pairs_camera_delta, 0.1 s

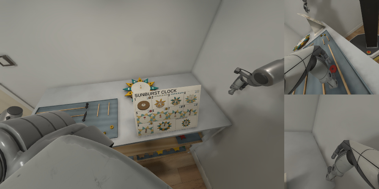R 514 -27 609, -11 59 80, 66 -56 50, 17, tips 16 28 122, 18 74 124, 7 47 80, -11 44 72. L -565 271 674, 1 66 75, -99 13 -10, 21, tips 15 -25 122, 17 -77 124, 6 -47 80, -11 -43 71. Base. Head 35 48. Camera 1548, 0 -67 -75

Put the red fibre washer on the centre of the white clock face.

R: position x=+0 y=+0 z=+0 rotation rx=+0.0 ry=+0.0 rz=+0.0 grip=+1 thumb thumb_x=+0 thumb_y=+1 thumb_z=+0 index index_x=+0 index_y=-1 index_z=+0 middle middle_x=+0 middle_y=+1 middle_z=+0 ring ring_x=+0 ring_y=+0 ring_z=+0 | L: position x=+0 y=+5 z=+6 rotation rx=-0.1 ry=-0.5 rz=+0.3 grip=-1 thumb thumb_x=+0 thumb_y=+1 thumb_z=+0 index index_x=+0 index_y=+0 index_z=+0 middle middle_x=+0 middle_y=+0 middle_z=+0 ring ring_x=+0 ring_y=+0 ring_z=+0 | base forward=+0 left=+0 turn_left=+0.0 | head pan=+0.1 tilt=+0.0
